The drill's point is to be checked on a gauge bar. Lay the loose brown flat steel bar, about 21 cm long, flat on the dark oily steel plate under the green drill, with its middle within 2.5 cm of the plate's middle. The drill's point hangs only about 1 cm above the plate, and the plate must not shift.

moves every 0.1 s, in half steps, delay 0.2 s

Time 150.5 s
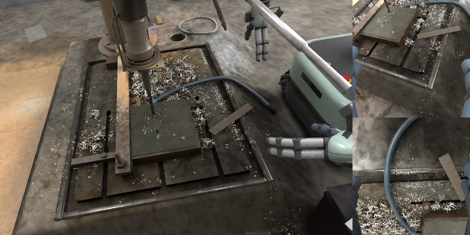C546 R563633459500600500515500401126t500425646i512574647m488574647e586566464 L560619338448552568585520549126t500575645i512426647m488426647e607580315

R500498500 L500498500
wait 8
L500500502t500499500i500501500m500501500
R499500504 L503504510500496498500t500488500i500512500m500512500
R499500506 L505508521501490496500i500512500m500512500
R498500512 L508516540501480494500t500490500i500511500m500511500
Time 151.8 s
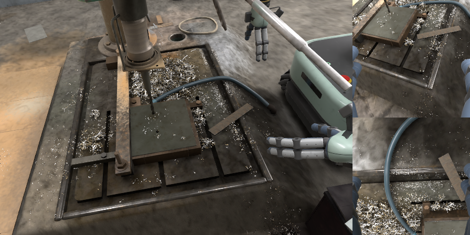C546 R563633459500600500515500401126t500425646i512574647m488574647e586566464 L560619338448552568585520549126t500574646i512427647m488427647e607580315

R497498518 L510522556501472492500t500493500i500511500m500511500
R497498524 L506528572499464490500t500494500i500511500m500511500
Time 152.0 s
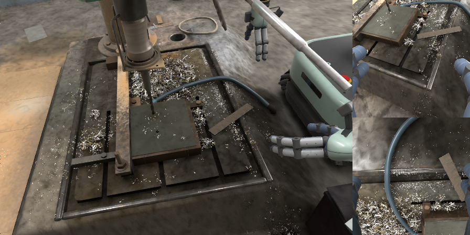C546 R562633459500600500515500401126t500425646i512574647m488574647e586566465 L560620340447553566584519551110t500564646i512437647m488437647e607580316

R496498528 L500532583500458488500t500494500i500511500m500511500
R496498528 L495528590500454486500t500494499i500511499m500511499
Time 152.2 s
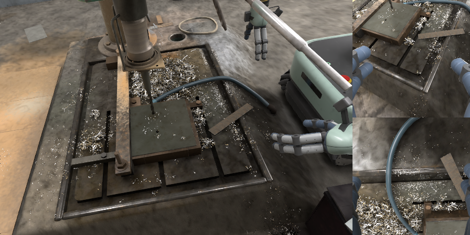C546 R562633461500600500515500401126t500425646i512574647m488574647e586566466 L561623346442554560578517560096t500559646i512445647m488445647e612581326

R496500530 L489526589502452486500t500493500i500511495m500511495
R496500528 L476524581502452486500t500492500i500512490m500512490
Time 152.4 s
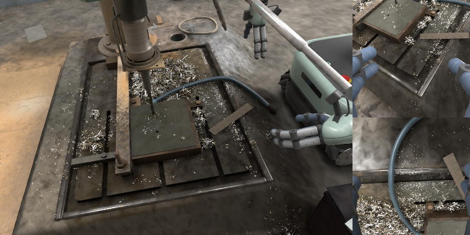C546 R562633463500600500515500401126t500425646i512574647m488574647e586566467 L561625351438556555572515567089t500556646i512450647m488450647e614582332

R497500524 L457524573502452486500t500491499i500513485m500513485
R497498520 L438526568500452484500t500491496i500510489m500510489
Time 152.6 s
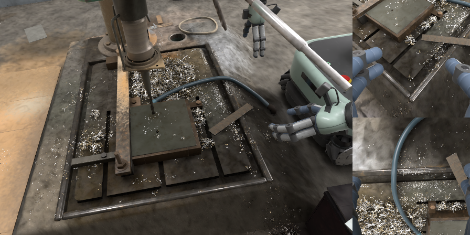C546 R562633466500600500515500401126t500425646i512574647m488574647e585566470 L559628360432559544561511579073t500551646i512461642m488461642e617582348

R498498514 L427526568500452484500t500491492i500503494m500503494
L425524574500452486500t500491489i500502498m500502498
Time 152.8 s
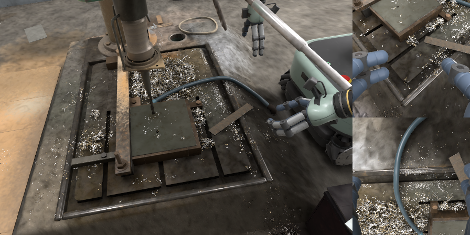C546 R561633467500600500515500401126t500425646i512574647m488574647e585566471 L556630364430561537553508585062t500546645i512467634m488467634e617582352

L429518583500452486500t500489490
L438510590502452488500t500490498i500506498m500506498
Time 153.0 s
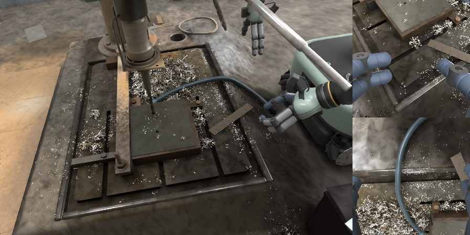C546 R561633468500600500515500401126t500425646i512574647m488574647e585566472 L550632369429565528541506591053t500540640i512469631m488469631e613582361

L450502594502454488500t500504504i500501500m500501500
L464494596501456490500t500502500i500499500m500499500
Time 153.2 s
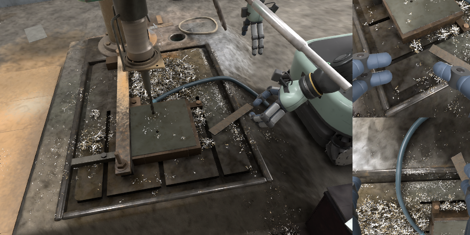C546 R561633468500600500515500401126t500425646i512574647m488574647e585566472 L543635377429569516526504597043t500532634i512471630m488471630e607582375

L476488596501460490500t500499494
L486482593501460490500t500496494i500499500m500499500
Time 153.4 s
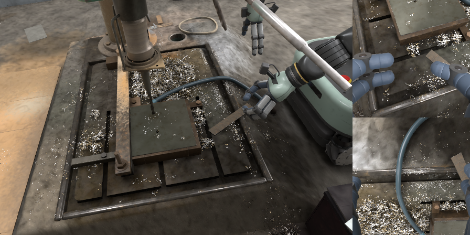C546 R561633468500600500515500401126t500425646i512574647m488574647e585566472 L539635385430571507513503599046t500535636i512472630m488472630e604581385

L499478593501456490500t500493497i500506498m500506498
L513474593502452488500t500499498i500499500m500499500
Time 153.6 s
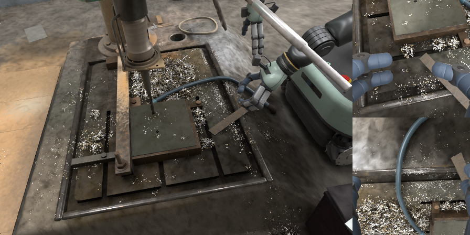C546 R561633468500600500515500401126t500425646i512574647m488574647e585566472 L538634391432573502506503600044t500532632i512471630m488471630e603580390

L521470588500450488500i500498501m500498501
L523470580500450488500t500502499i500497501m500497501
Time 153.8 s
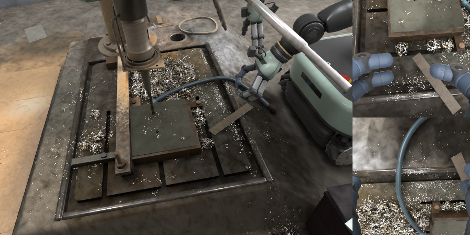C546 R561633469500600500515500401126t500425646i512574647m488574647e585566472 L538633398435575494494503600038t500529631i512473629m488473629e602578399

L510478572499454490500
L499486563501460490500
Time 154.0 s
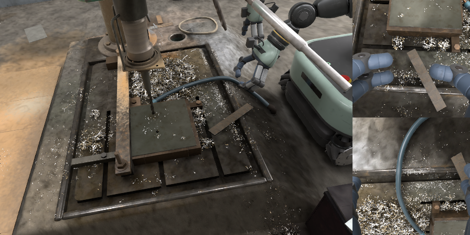C546 R561633469500600500515500401126t500425646i512574647m488574647e585566472 L540631406439578485481503598042t500530629i512471630m488471630e601575409

L490492551501470492500
L491494537501478494500
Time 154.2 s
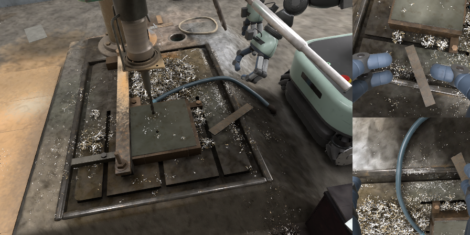C546 R561633468500600500515500401126t500425646i512574647m488574647e585566472 L541629412445580476466504594043t500531629i512471630m488471630e598572421

hold
hold
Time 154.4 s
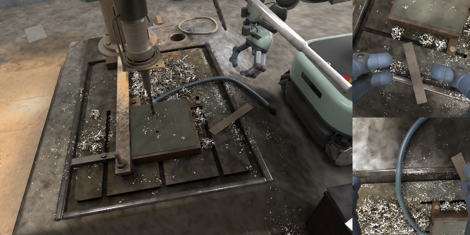C546 R561633468500600500515500401126t500425646i512574647m488574647e585566472 L541628415447581473460505592043t500531629i512471630m488471630e596572423

hold
hold
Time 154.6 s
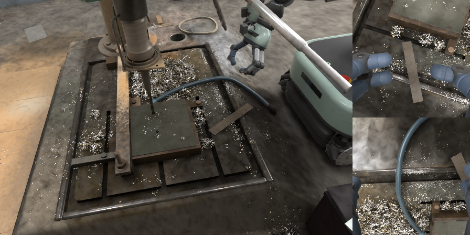C546 R561633469500600500515500401126t500425646i512574647m488574647e585566472 L540628417449581471457505590043t500531629i512471630m488471630e594572427

hold
R500504500 L500504500
R500514500e500516500 L500514500e500516500
R500528500e500530500 L500530500e500530500
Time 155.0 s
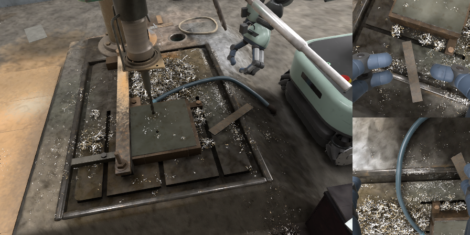C546 R561633469500600500515500401126t500425646i512574647m488574647e585566472 L540628417449581471457505590043t500531629i512471630m488471630e594572427

R500544500e500544500 L500544500e500546500
R498556500e498556500 L500558500e500556500
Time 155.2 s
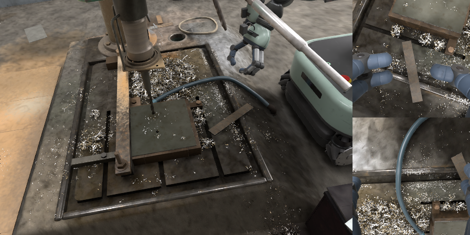C546 R561634469500600500515500401126t500425646i512574647m488574647e585567472 L540629417449581471457505590043t500531629i512471630m488471630e594572427

R500558500e498558500 L500558500e500558500
R500558500e500558500 L500558500e500558500
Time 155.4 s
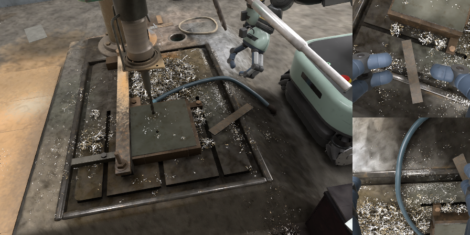C546 R561637469500600500515500401126t500425646i512574647m488574647e585570472 L540632417449581471457505590043t500531629i512471630m488471630e594576427

R500552500e500554500 L500552500e500554500
R500554500e500556500 L500554500e500556500
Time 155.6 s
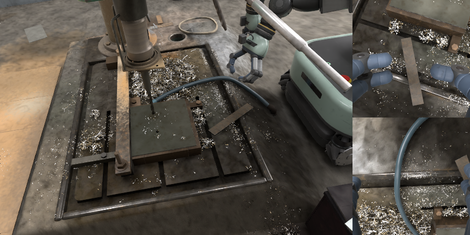C546 R561644469500600500515500401126t500425646i512574647m488574647e585578472 L540639417449581471457505590043t500531629i512471630m488471630e594583427

R500554500e500556500 L500554500e500556500
R500558500e500558500 L500556500e500558500
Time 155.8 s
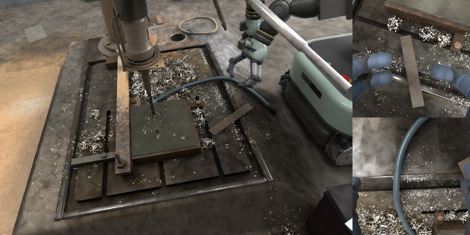C546 R561647469500600500515500401126t500425646i512574647m488574647e585580472 L540642417449581471457505590043t500531629i512471630m488471630e594585427

R500552500e500554500 L500552500e500554500
R500556500e500556500 L500554500e500556500
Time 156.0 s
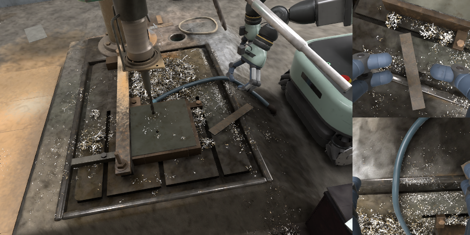C546 R561652469500600500515500401126t500425646i512574647m488574647e585584472 L540647417449581471457505590043t500531629i512471630m488471630e594590427

R500552500e500552500 L500552500e500554500
R500550500e500550500 L500550500e498552498
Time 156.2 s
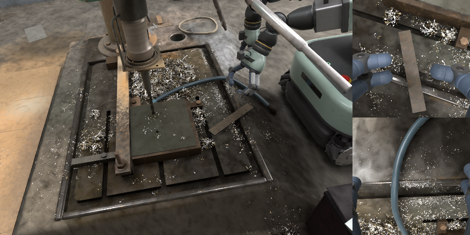C546 R561657469500600500515500401126t500425646i512574647m488574647e585589472 L540651417449581471457505590043t500531629i512471630m488471630e594594427

R500548500e500550500 L500548500e500550500
R500544500e500548500 L500544500e500548500
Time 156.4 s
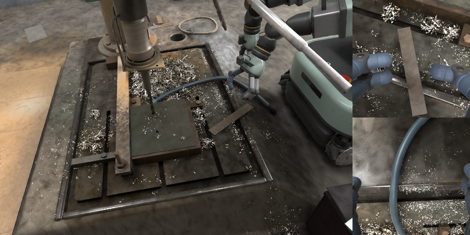C546 R561662469500600500515500401126t500425646i512574647m488574647e585596472 L540657417449581471457505590043t500531629i512471630m488471630e594601427

R500534500e502540500 L500536500e500540500
R500520500
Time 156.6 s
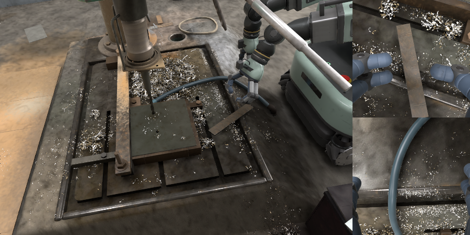C546 R561666469500600500515500401126t500425646i512574647m488574647e585600472 L540661417449581472457505590043t500531629i512471630m488471630e594605427

hold
hold
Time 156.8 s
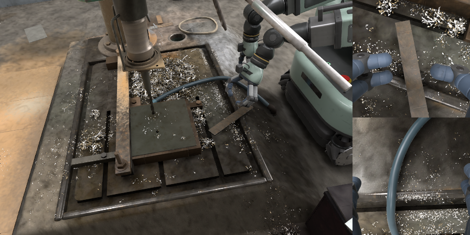C546 R561669469500600500515500401126t500425646i512574647m488574647e585601472 L540663417449581472457505590043t500531629i512471630m488471630e594607427

hold
L498512498
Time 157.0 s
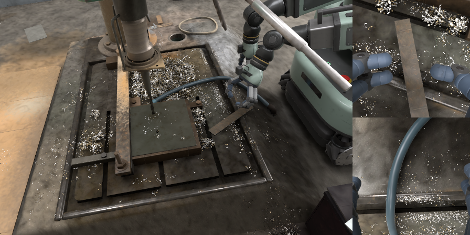C546 R561670469500600500515500401126t500425646i512574647m488574647e585603472 L540664417449581471457505590043t500531629i512471630m488471630e594608427

L498524498
L494546497500498502500
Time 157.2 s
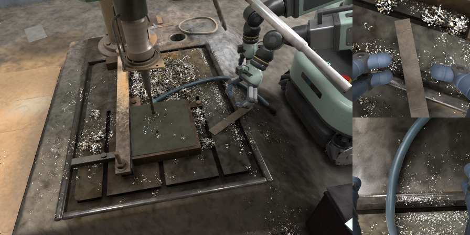C546 R561670469500600500515500401126t500425646i512574647m488574647e585603472 L540665417449581472457505590043t500531629i512471630m488471630e594608427

L494562497
L493572495
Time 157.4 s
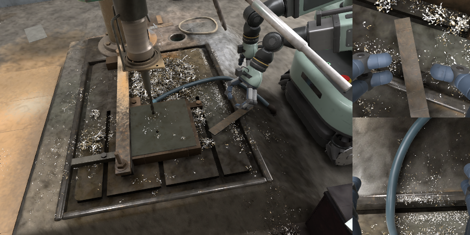C546 R561670469500600500515500401126t500425646i512574647m488574647e585603472 L540668417449581471457505590043t500531629i512471630m488471630e593611427

L495574495
L495564495
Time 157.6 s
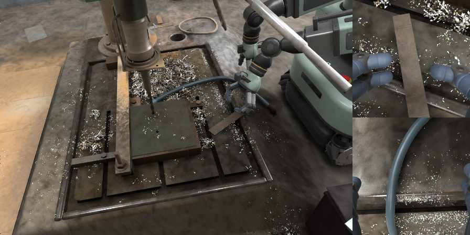C546 R561670469500600500515500401126t500425646i512574647m488574647e585603472 L539672417449581471456505590043t500531629i512471630m488471630e593613427

L496550497500498500500t500493500i500505500m500505500
L498536500
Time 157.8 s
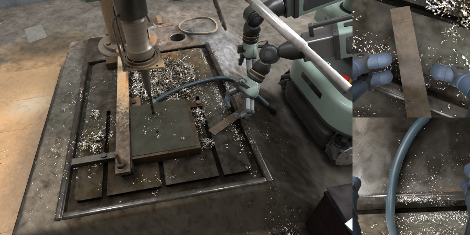C546 R561670469500600500515500401126t500425646i512574647m488574647e585603472 L539678416449581471456505590043t500531629i512471630m488471630e592618427

L500528500i500505500m500505500
L500518500i500505500m500505500
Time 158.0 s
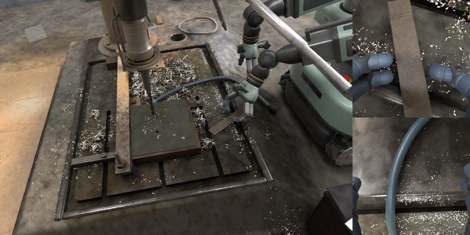C546 R561670469500600500515500401126t500425646i512574647m488574647e585603472 L539682416449581471456505590037t500527629i512473630m488473630e591622427

L500510500t500499500i500505500m500505500
Lt500499500i500505500m500502500
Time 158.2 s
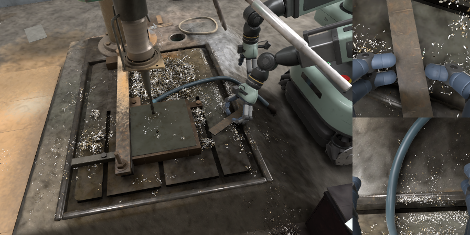C546 R561670469500600500515500401126t500425646i512574647m488574647e585603472 L539685416449581470455505589031t500524629i512476630m488476630e591625427

Lt500503500i500505500m500499500
Li500505500
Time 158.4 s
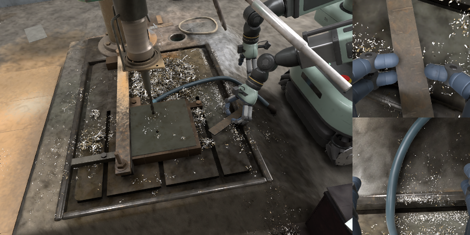C546 R561670469500600500515500401126t500425646i512574647m488574647e585603472 L538685416449581470456505589028t500524629i512479630m488477631e591625427

Li500505500
Li500505500
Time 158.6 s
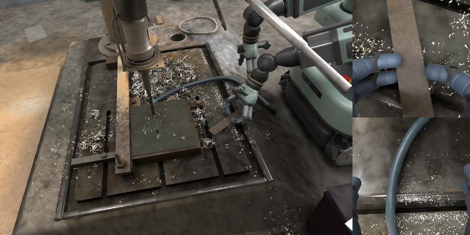C546 R561670469500600500515500401126t500425646i512574647m488574647e585603472 L538685416449581470455505589028t500524629i512482630m488477631e591625427

Li500505500
Li500505500
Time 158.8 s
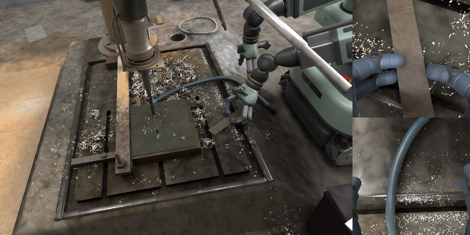C546 R561670469500600500515500401126t500425646i512574647m488574647e585603472 L538685416449581470455505589027t500525628i512485630m488477630e591625427

Li500505500
Li500505500
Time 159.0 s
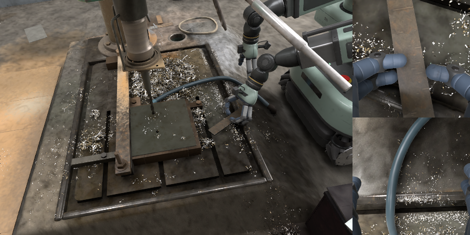C546 R561670469500600500515500401126t500425646i512574647m488574647e585603472 L538685416449581470455505589026t500525628i512487630m488477630e591625427

Li500505500
Li500505500
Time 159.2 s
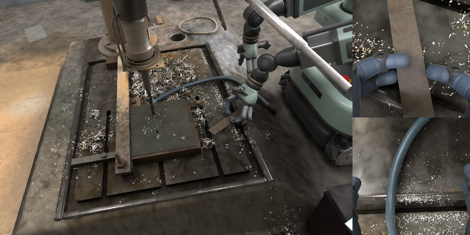C546 R561670469500600500515500401126t500425646i512574647m488574647e585603472 L538685416449581470456505589024t500525628i512491631m488477630e591625427

Lt500491498i500504497m500506498
Lt500484494i500509494m500512495
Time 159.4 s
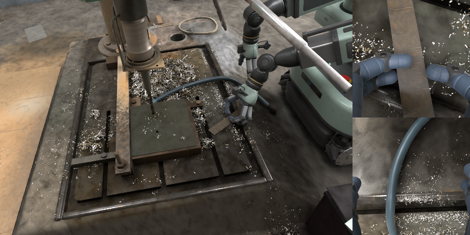C546 R561670469500600500515500401126t500425646i512574647m488574647e585603472 L538685416449581470456505589023t500525628i512493631m488477630e591625427

Lt500479490i500512491m500516492
Lt500482491i500509494m500517493
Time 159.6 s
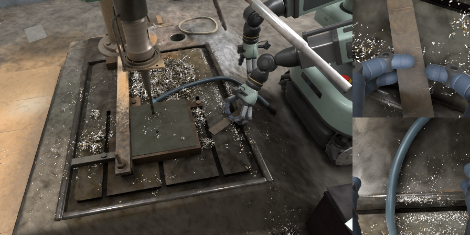C546 R561670469500600500515500401126t500425646i512574647m488574647e585603472 L538685416449581471456505589017t500522628i512497628m488477630e591625427

Lt500482490i500506497m500520492
Lt500482490i500503500m500522491
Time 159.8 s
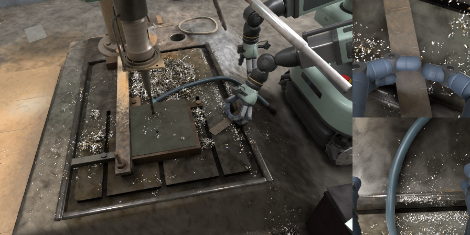C546 R561670469500600500515500401126t500425646i512574647m488574647e585603472 L538685416449581471456505589013t500520628i512504624m488476630e591625427

Li500503501
Lt500482489i500502500m500524490
hold
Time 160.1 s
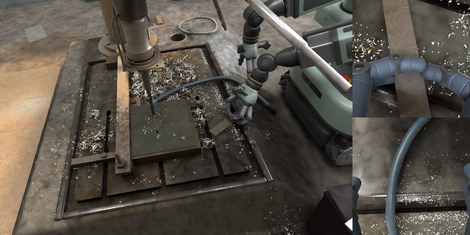C546 R561670469500600500515500401126t500425646i512574647m488574647e585603472 L538685416449581471456504589010t500518629i512507623m488475631e591625427

L500498498
L500488498
L498474498
L495456495t500483489m500522491
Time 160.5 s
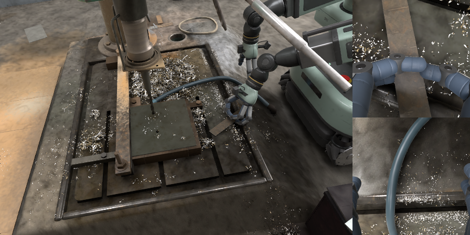C546 R561670469500600500515500401126t500425646i512574647m488574647e585603472 L539685416449581471456504589010t500518630i512507624m488475631e591625427

L489440492t500483488m500522490
L487428490t500482487i500502499m500523490
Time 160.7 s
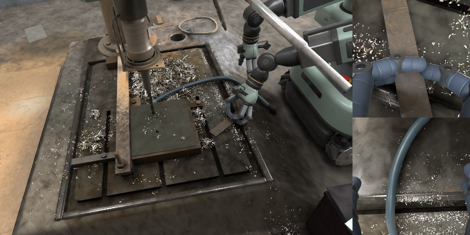C546 R561670469500600500515500401126t500425646i512574647m488574647e585603472 L538683416449581470455505589009t500518630i512507624m488476631e591623427

L487430490
L489442490
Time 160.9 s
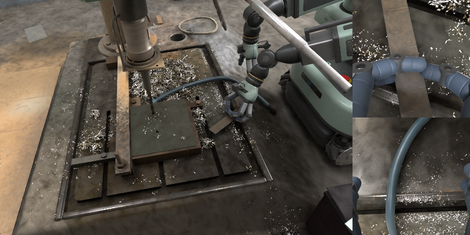C546 R561670469500600500515500401126t500425646i512574647m488574647e585603472 L538680415449581470455505589009t500518630i512507624m488476631e591621426

L491458493
hold
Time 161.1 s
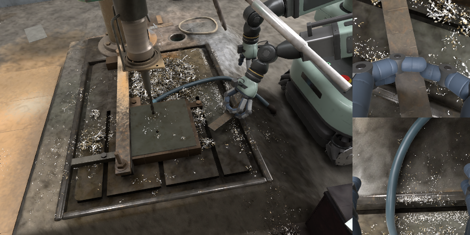C546 R561670469500600500515500401126t500425646i512574647m488574647e585603472 L536673414449581470455505589009t500518630i512507624m488476631e590614425

hold
hold
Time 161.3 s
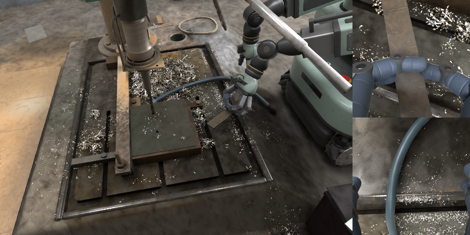C546 R561670469500600500515500401126t500425646i512574647m488574647e585603472 L536670414449581470456505589009t500518630i512507624m488476631e590613425

hold
hold
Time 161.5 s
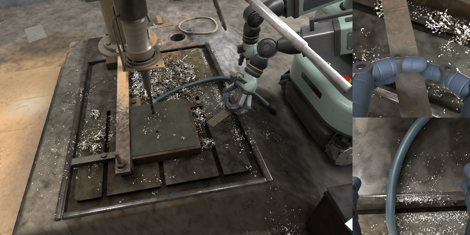C546 R561670469500600500515500401126t500425646i512574647m488574647e585603472 L536669414449581470455505589009t500518630i512507624m488476631e589612425

hold
L492496499500506500500
L480496497500512500500
L463496493500520502500
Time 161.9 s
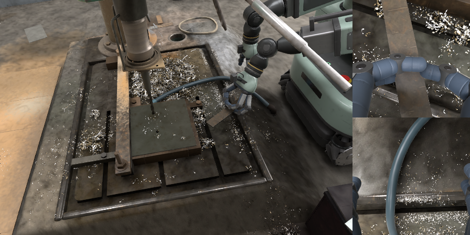C546 R561670469500600500515500401126t500425646i512574647m488574647e585603472 L535669414449581470455505589009t500518630i512507624m488476631e589612425

L447496490500530500500
L431494488500538500500
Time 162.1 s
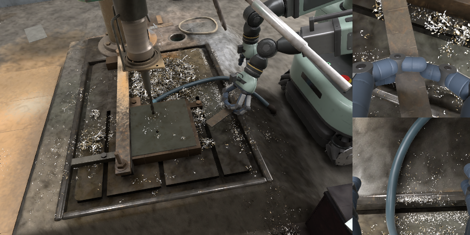C546 R561670469500600500515500401126t500425646i512574647m488574647e585603472 L534669413448581472458505591009t500518630i512507624m488476631e589612424

L417494484500544500500
L412494483500548502500
